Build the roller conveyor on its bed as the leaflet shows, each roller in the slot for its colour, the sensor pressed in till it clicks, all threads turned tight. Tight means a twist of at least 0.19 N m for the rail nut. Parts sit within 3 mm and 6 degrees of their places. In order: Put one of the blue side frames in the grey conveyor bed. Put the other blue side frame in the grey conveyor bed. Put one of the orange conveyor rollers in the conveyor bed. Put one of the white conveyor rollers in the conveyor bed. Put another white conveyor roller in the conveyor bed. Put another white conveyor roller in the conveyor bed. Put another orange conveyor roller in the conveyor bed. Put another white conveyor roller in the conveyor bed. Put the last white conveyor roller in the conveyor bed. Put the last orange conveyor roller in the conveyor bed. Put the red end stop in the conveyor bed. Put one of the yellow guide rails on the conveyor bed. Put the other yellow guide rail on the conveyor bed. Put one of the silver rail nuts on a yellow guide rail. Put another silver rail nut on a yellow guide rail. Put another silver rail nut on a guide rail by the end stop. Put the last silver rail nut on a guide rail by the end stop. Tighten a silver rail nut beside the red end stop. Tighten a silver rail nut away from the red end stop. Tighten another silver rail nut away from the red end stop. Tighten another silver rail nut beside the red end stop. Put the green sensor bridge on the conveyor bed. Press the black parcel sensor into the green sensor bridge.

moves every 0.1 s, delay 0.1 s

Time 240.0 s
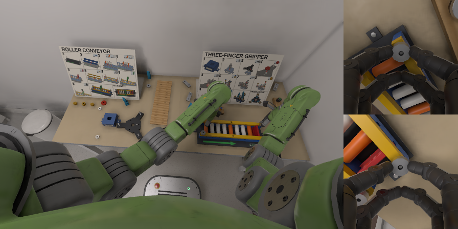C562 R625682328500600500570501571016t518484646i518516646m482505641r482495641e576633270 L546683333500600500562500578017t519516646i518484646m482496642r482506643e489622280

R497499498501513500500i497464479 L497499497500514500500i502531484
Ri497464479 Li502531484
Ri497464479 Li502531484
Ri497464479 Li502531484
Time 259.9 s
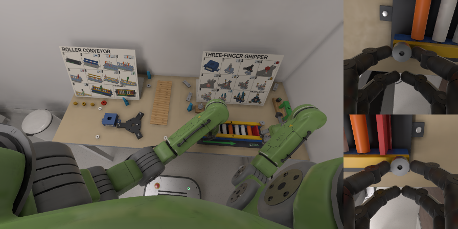C562 R621682307500600500600500496024t519480646i518520646m482509642r482491642e567640255 L541683312500600500600500500025t519521647i518480646m482491643r482509643e480629266

Ri500502500m500510503r500490503 Lt500499500m500491502r500509502
R499500500500496500500m500510503r500490503 L500499499501496500500t500498500
R503499500500475500500t500499501m500508503r500492503 L503499500501475500500m500497501r500503501
R506499501500453500500m500505502r500495502 L507500501500453500500m500498501r500502501
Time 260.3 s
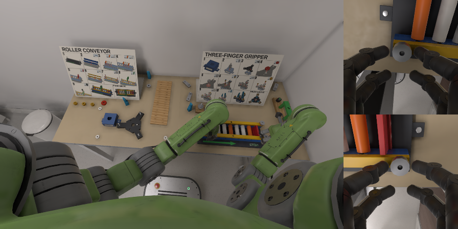C562 R621682307500600500600500498029t519478646i518522646m482518645r482482645e568640255 L541683312500600500600500503030t519523647i518477646m482479646r482521646e480629266

R508499502500441500500m500503501r500497501 L508499503500441499500
R507499504500438500500 L507499505500438500500
R506499506500438500500m500501500r500499500 L506499506500438500500
R504499507500438500500i500501501m500501500 L504499507500438500500
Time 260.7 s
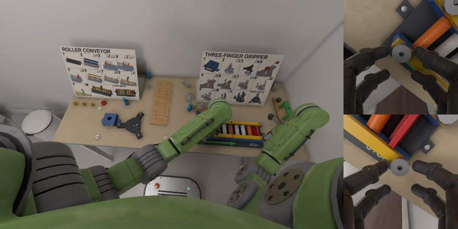C562 R624682309500600500573500568030t519477647i518523646m482522646r482477646e570638257 L544683314500600500570500571030t519523647i518477646m482477647r482523647e482625268

R502499508501438500500 L501499508501438499500
R499498508501438500500 L499499509501438499500
R497498508500439500500 L497499508500439500500
R496499508500439500500 L496499507500439500500
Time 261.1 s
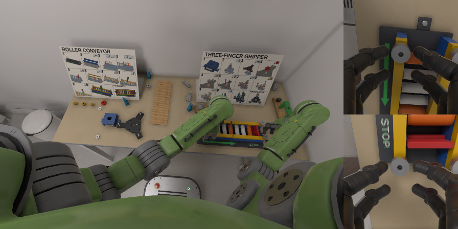C562 R625682312499600500492500600031t519476647i518524647m482523646r482477646e571635259 L545683317500600500488500599030t519523647i518477646m482477647r482523647e484622270

R494499507500438500500 L494499507500438500500
R492499505501438500500 L492499506500438500500
R491499504501438500500 L491499504500438500500
R490499502500438500500 L490499501500438500500e495499499
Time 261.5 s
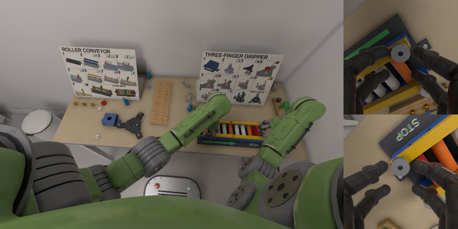C562 R623682315499600500417500556031t519476647i518524647m482523647r482477646e571632260 L543683320500600500415500553030t519523647i518477646m482477647r482523647e484618271

R490498500500438499500 L490499499500438500500
R490499498501439500500 L490499498500438500500
R491500496501439500500 L490500496500438500500
R491499494500438500500 L491499494501438500500
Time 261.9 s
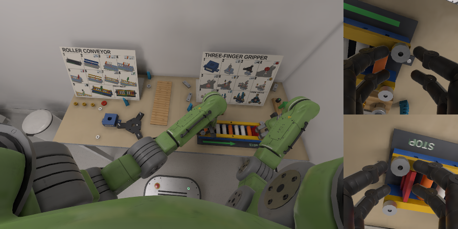C562 R620683316500600500404500471031t519476647i518524647m482523647r482477646e569631259 L539683321500600499406500467030t519523647i518477646m482477647r482523647e481618270

R492499493500438500500 L492500492500438500500
R494499491500438500500 L495500491500438500500
R497499490500438500500 L497499490500439500500
R498499490500438500500 L498499490500438500500
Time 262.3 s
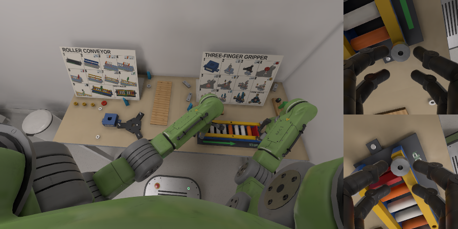C562 R617683313500600500463500407031t519477647i518524647m482523647r482477646e566629256 L537684318500600500467500406030t519523647i518477646m482477647r482523647e478615268

R500499490500439500500 L500499490500438500500
R502499490500438500500 L503499490500438500500
R504499492501438500500 L505500491500439500500
R505499493501442500500 L505500493500442500500
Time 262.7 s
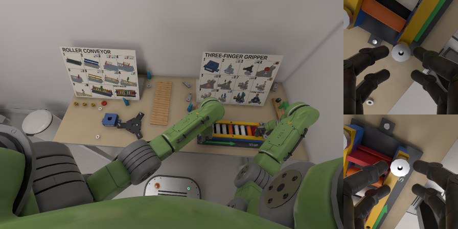C562 R617683310500600500549500413031t519477647i518524647m482523647r482477646e565626253 L537683314500600500553500415030t519523647i518477646m482477647r482523647e478611266

R503499495500463500500 L503499496500463500500
L501499498500486500500
R499499499500498500500
hold
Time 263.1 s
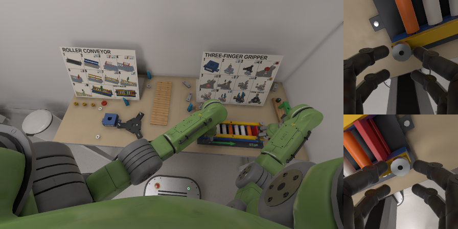C562 R619683308500600500588500452031t519477647i518524647m482523647r482477646e565624253 L539683313500600500590500456030t519523647i518477646m482477647r482523647e479609266

hold
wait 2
R499500499
hold
hold
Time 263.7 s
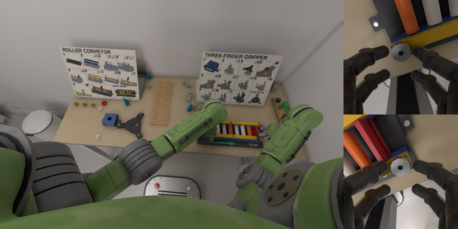C562 R619683308500600500588500452031t519477647i518524647m482523647r482477646e565624253 L539683313500600500590500455030t519523647i518477646m482477647r482523647e479609266

hold
Rt500506500i500493500m500495500r500505500 Lt500495500i500505500m500506500r500494500
Rt500511500i500489500m500489500r500510500 Lt500490500i500510500m500510500r500490500
Rt500507498i500489497m500490498r500510498 Lt500493498i500510497m500511497r500489497
Rt500515493i500477489m500478490r500522490 Lt500485493i500523490m500522490r500478490
Rt500524487i500465479m500470482r500531482 Lt500476487i500535480m500531481r500469481
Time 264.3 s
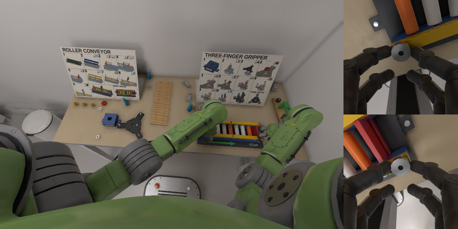C562 R619683308500600500588500452021t519482647i518519648m482515646r482485646e565624253 L539683313500600500590500455021t519518647i518481647m482485646r482515646e479609266

Rt500526486i500463478m500473483r500527483 Lt500474486i500536479m500526483r500474483
R497499501500513499500t500528486i500462478m500476486r500524486 L497498501501513500500t500473486i500538478m500524485r500476485
R494498503500537499500e499502501 L494498503501537500500m500524486r500476486e497508500
R493498504500555500500i500462478e500502502 L492498505500555500500e497510501
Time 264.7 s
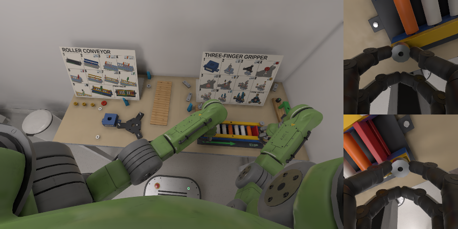C562 R618683308500600500584500446017t519484645i518517646m482505641r482495641e564625253 L539684313500600500586500450018t519517645i518483646m482495641r482505641e478609266

R493499505500562500500e501500502 L493498506500561499500i500536480e498510503
R494498506500563500500 L495499508500562499500
R496498507500563500500 L497499508500562500500
R498499508500563500500 L499498508500562500500
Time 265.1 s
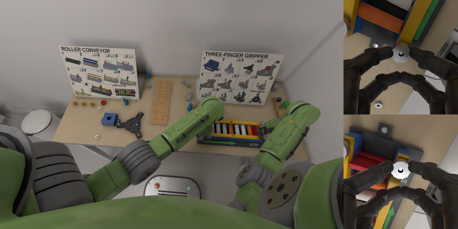C562 R617682311501600500518500402016t519484645i518516646m482505642r482495641e564624254 L536682316500600500521500402017t519517645i518484645m482495642r482505642e477611266

R499499508500562500500 L501499508500561500500
R501498508501562500500 L503499507500562500500
R503499507501563500500 L505499506500563500500
R505499506500563500500 L506499504500562499500
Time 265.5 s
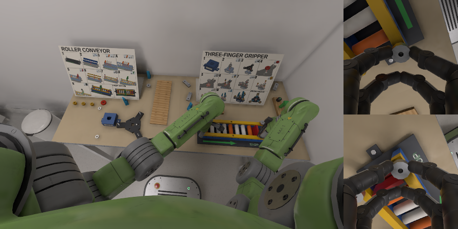C562 R618682314500600500434500425015t519485645i518516646m482505642r482495641e566627257 L537682320500600500437499422017t519516645i518484646m482495642r482505642e479614269

R506498505500563500500 L507499503500562499500
R507498503500563500500 L508499501500562500500t499474487i500537478m500524485r500476485
R508498501501562500500 L509499498500562500500
R508498499501563499500 L508499496500563500500
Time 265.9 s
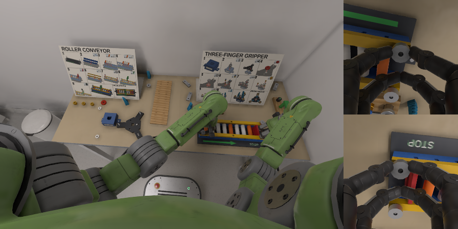C562 R621682316500600499400500504015t519485645i518516646m482505642r482495641e569629260 L541682321500600500400500500017t519516645i518483646m482495642r482505642e482616271

R508498497500563499500 L507499495500562500500
R507498495500562500500 L506499493500562500500
R506498494500562500500 L505499492500562500500
R505498492500563499500 L503499491500562500500
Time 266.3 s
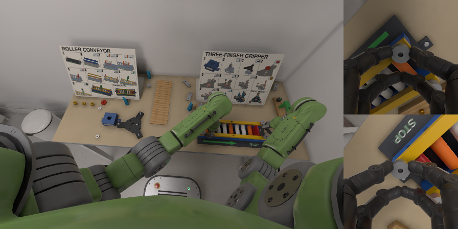C562 R624682314499600499441500581015t519485645i518516646m482505642r482495641e571632260 L544682320500600500438500579017t518516645i518484646m482495642r482505642e484618271

R503498491500563499500 L501499490500562500500
R501498491500563499500 L498499490500562500500
R499498490500563499500 L496499490500562500500
R497498491500563499500t499525487i501463478m500476485r500524485 L494499491500562500500
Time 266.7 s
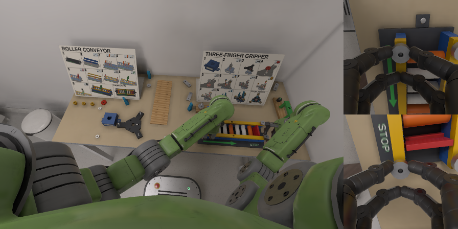C562 R625682311499600500526500597015t519485645i518516646m482505642r482495641e571635258 L545682316500600500523500597017t518516645i518484646m482495642r482505642e484621269

R495499491500563499500i501463478 L493499492500562500500
R493498492500563500500i501463478 L491499493500562500500
R492498494500562500500i502463478 L490499495500562500500
R493499495499549500500i502462478 L491499496500548500500
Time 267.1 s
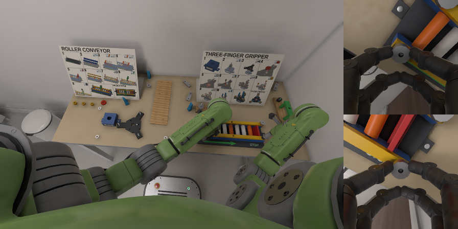C562 R622682308500600501592500540015t519485645i518516646m482505642r482495641e568638255 L543682312500600500590500543017t518516646i518484646m482495642r482505642e481625266

R496499496500526500500i502463478 L495498497501524500500
Ri502463478 L497499498501507500500
Ri502463478e500499500 Le501504501
Ri502463478
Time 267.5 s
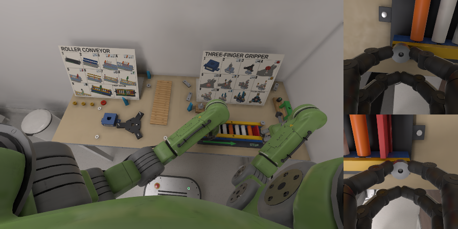C562 R621682307500600501600500496015t519485645i518516646m482505642r482495641e567640254 L541682312500600500600500500016t518516646i518484646m482495642r482505642e479627265

Ri502463478
Ri502463478
R499498498i502463478
Ri502463478
Ri502463478
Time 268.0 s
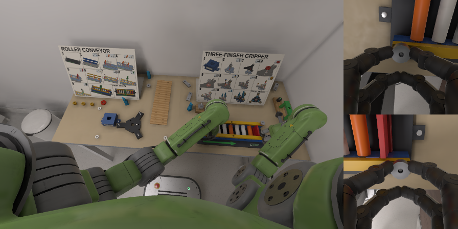C562 R620682307500600501600500497015t519485645i518516646m482505642r482495641e567639254 L541682312500600500600500500016t518517646i518484645m482495642r482505642e479628265

Ri502463478
Rt499516493i501476489m500485492r500515492 Lt500483493i500524489m500515492r500485492
Rt500503499i500495499m500497499r500503499 Lt500497499i500504499m500503499r500497499
Rt500499500i500501500m500501500r500499500 Lt500501500i500499500m500499500r500501500
R499499498t500499500i500501500m500502500r500498500 L499499498t500501500i500499500m500498500r500502500
Rt500499499i500501499m500502499r500498499 Lt500501500i500498500m500498500r500502500
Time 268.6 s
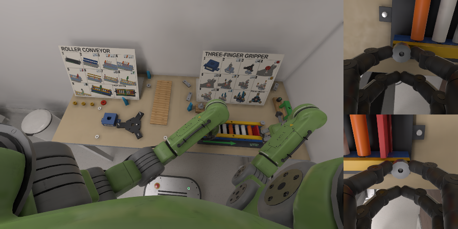C562 R621682308500600501600500496019t519483646i518518647m482507642r482494642e567639255 L541682312500600501600500500020t518519646i518483646m482493642r482506642e479628265

Rt500498500i500501500m500502500r500498500 Lt500501500i500498500m500498500r500502500
Rt500495500i500504500m500509502r500490502 Lt500504500i500495500m500491502r500510502
R499499499t500494501i500505500m500511504r500488504 Lt500505500i500496500m500489503r500512503
Rt500496500i500504500m500511503r500489503 Lt500503500m500489503r500511503
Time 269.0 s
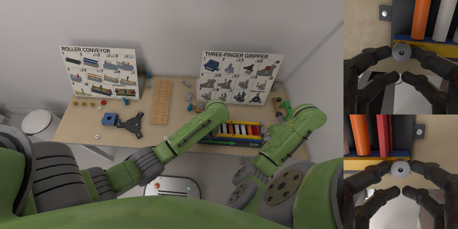C562 R621682308500600501600500496024t519480646i518520646m482510643r482490642e568639255 L541682312500600501600500500025t518521646i518480646m482490643r482511643e479628266

Rt500499500i500501500m500508502r500493502 Lt500500501m500492502r500507502
R500499499500491500500r500496501 L501499500500491500500t500499500r500504501
R504499499500468500500m500503501r500497501 L504499501500469500500m500497501r500503501
R507499499500448500500 L507499502500450500500
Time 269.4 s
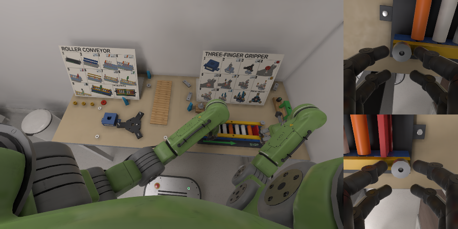C562 R621682308500600501600500501031t519476646i518523646m482522646r482479646e568639255 L541682312500600500600500505030t518524647i518477646m482478646r482522646e480628266

R508499501500440500500 L507499503500442500500
R507499504500439499500 L506499504500441499500
R506498506500439499500 L504499505500441499500
R503498507500438500500 L503499507500440500500
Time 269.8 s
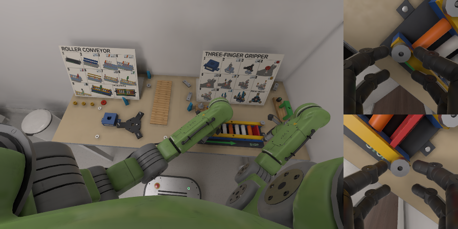C562 R624682309500600500569500572031t519476646i518523646m482523646r482477646e570637257 L544682314500600500568500573030t518523646i518477646m482477647r482523647e482624268

R501499508500438500500 L502499508500440500500
R499499509500439500500 L500499509500441500500
R497499509501439500500 L497499508500441500500
R496498508501439500500 L495499507500441500500
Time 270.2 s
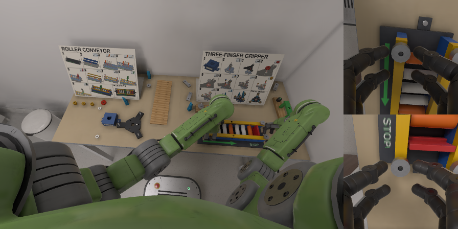C562 R625682312500600499487501599031t519476646i518523646m482523646r482477646e571634259 L545682317500600500489500599030t518523646i518477646m482477647r482523647e484620270

R494499506500438500500 L494499506501440500500
R492499504500439500500 L493500505501440500500
R490499503500439500500 L491500504500441500500
R490499502501439500500 L490499502500441500500e496497500
